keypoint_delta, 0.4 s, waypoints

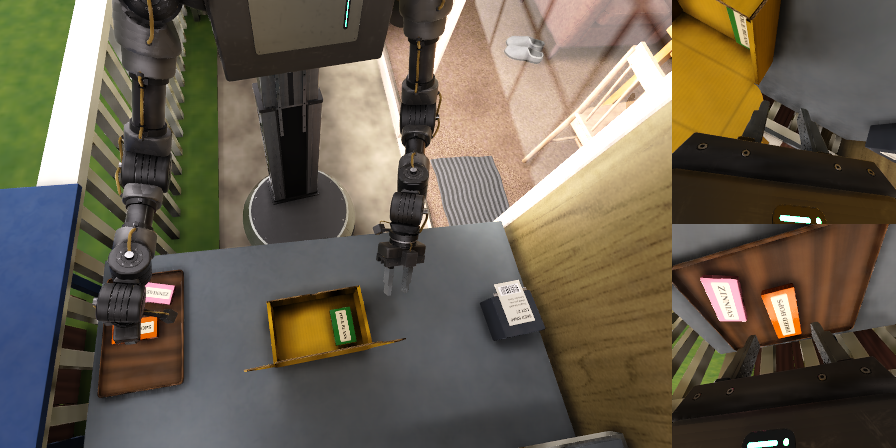R -417 922 125, -30 95 -5, 17 0 -99, 73. L 222 880 212, -2 65 -76, 94 28 21, 40. Base. Camera 1023, 7 91 40, 100 -8 0

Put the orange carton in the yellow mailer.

R476580497500501500501501500 L500500500 B500500500
